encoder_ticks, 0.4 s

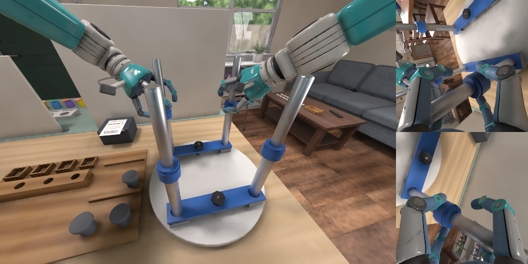R joints 89 57 -113 110 13 -28 141, 538 -160 1012, 63 43 -65, 78 -32 54, 56, tips 0 -41 123, 28 0 121, 0 28 121, -39 0 123. L joints 95 27 -125 61 10 55 112, 504 26 1011, -26 -71 -65, -50 68 -54, 54, tips 0 38 123, 28 0 121, 0 -29 121, -43 0 123. Torso joints 559. Base. Head -8 36. Camera 163 -12 1169, 80 -11 -59, -14 -99 0
3056,2694,765,3304,2196,1735,3653,56,0,-41,123,28,0,121,0,28,121,-39,0,123,3126,2352,629,2740,2161,2678,3321,54,0,38,123,28,0,121,0,-29,121,-43,0,123,559,0,0,2048,1958,2458

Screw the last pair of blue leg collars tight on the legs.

3075,2704,721,3189,2144,2064,3538,63,0,-39,123,38,0,123,0,38,123,-39,0,123,3153,2458,657,3005,2260,2309,3389,64,0,39,123,38,0,123,0,-38,122,-39,0,123,559,0,0,2048,1958,2458
